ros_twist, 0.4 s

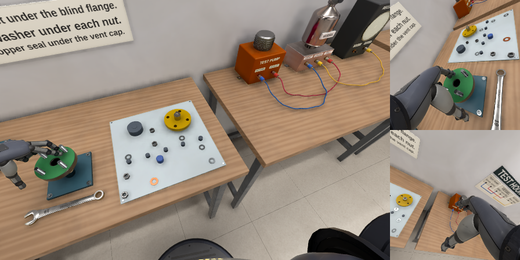R 479 -292 509, 0 0 -100, 100 0 0, 96, tips 15 -12 123, 21 106 124, 4 106 125, -13 107 122, -28 104 102. L 436 397 112, 1 -7 -100, -79 61 -5, 96, tips 15 12 123, 24 -106 124, 7 -106 125, -10 -40 66, -22 -39 60. Camera 124 -13 603, 60 -10 -79, -17 -99 0

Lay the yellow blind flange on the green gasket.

right_twist: {linear: {x: 0.000, y: 0.000, z: 0.000}, angular: {x: 0.00, y: 0.00, z: 0.00}}
right_gripper: {position: 0.096}
right_thumb: {thumb_x: 0.000, thumb_y: 0.000, thumb_z: 0.000}
right_index: {index_x: 0.000, index_y: 0.000, index_z: 0.000}
right_middle: {middle_x: 0.000, middle_y: 0.000, middle_z: 0.000}
right_ring: {ring_x: 0.000, ring_y: 0.000, ring_z: 0.000}
right_little: {little_x: 0.000, little_y: 0.000, little_z: 0.000}
left_twist: {linear: {x: 0.027, y: -0.057, z: 0.083}, angular: {x: 0.00, y: 0.00, z: 0.00}}
left_gripper: {position: 0.076}
left_thumb: {thumb_x: 0.000, thumb_y: -0.040, thumb_z: 0.002}
left_index: {index_x: 0.000, index_y: 0.028, index_z: 0.002}
left_middle: {middle_x: 0.001, middle_y: 0.028, middle_z: 0.001}
left_ring: {ring_x: 0.000, ring_y: 0.000, ring_z: 0.000}
left_little: {little_x: 0.000, little_y: 0.000, little_z: 0.000}
